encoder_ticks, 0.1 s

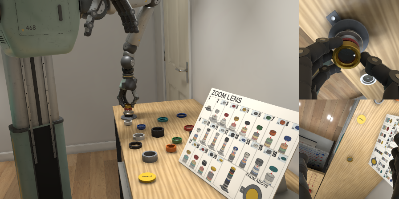R joints 135 -2 -116 82 -71 48 81, 514 45 1348, 0 0 -100, 0 100 0, 126, tips 0 -75 145, 23 74 147, 0 74 147, -23 74 147. L joints -3 102 -114 121 25 -15 -81, -62 492 929, -4 -2 -100, 93 37 -4, 37, tips 0 24 144, 23 -18 146, 0 -30 147, -23 -19 145. Torso joints 925. Base. Camera 1298 -455 1363, -76 61 -24, 64 77 -5
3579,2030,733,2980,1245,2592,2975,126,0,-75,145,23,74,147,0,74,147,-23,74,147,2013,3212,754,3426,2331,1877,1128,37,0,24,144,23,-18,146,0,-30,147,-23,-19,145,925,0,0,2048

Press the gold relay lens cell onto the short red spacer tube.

3579,2029,733,2979,1244,2592,2976,126,0,-75,145,23,74,147,0,74,147,-23,74,147,2015,3199,755,3415,2329,1874,1133,22,0,1,135,23,-9,143,0,-9,141,-23,-8,142,925,0,0,2048
